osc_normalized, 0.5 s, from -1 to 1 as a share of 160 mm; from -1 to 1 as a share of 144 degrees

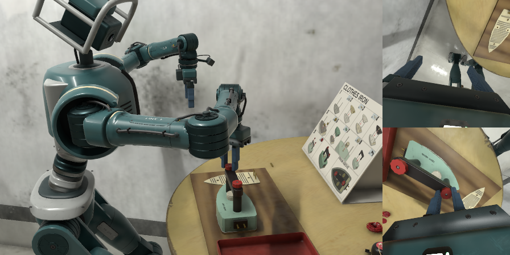R 413 -107 926, 0 0 -100, -72 69 0, 25. L 340 297 1009, 0 1 -100, 0 -100 -1, 110. Base. Camera 203 -1235 1467, 9 93 -35, 99 -10 -4

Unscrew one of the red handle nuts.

[-0.001, -0.006, 0.000, -0.002, 0.001, -0.001, 0.27, 0.000, 0.000, 0.000, 0.000, 0.000, 0.000, -1.00, 0.000, 0.000, 0.000]
